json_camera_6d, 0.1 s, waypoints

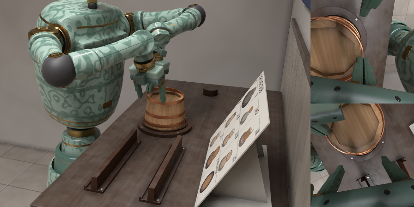R -13 -24 1272, 15 80 59, 85 20 -49, 85. L -20 -57 1385, -14 89 44, -84 -34 42, 2. Base. Camera 586, 2 -93 -36
{"right": {"position": [-0.013, -0.024, 1.272], "rotation": [0.503, -0.573, 0.647, 0.850, 0.195, -0.489], "gripper": 0.085}, "left": {"position": [-0.020, -0.057, 1.385], "rotation": [-0.524, 0.308, -0.794, -0.839, -0.343, 0.422], "gripper": 0.002}, "base": [0.000, 0.000, 0.000]}

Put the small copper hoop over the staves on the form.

{"right": {"position": [-0.013, -0.024, 1.272], "rotation": [0.502, -0.572, 0.649, 0.851, 0.193, -0.488], "gripper": 0.085}, "left": {"position": [-0.020, -0.052, 1.387], "rotation": [-0.524, 0.308, -0.794, -0.845, -0.304, 0.440], "gripper": 0.000}, "base": [0.000, 0.000, 0.000]}
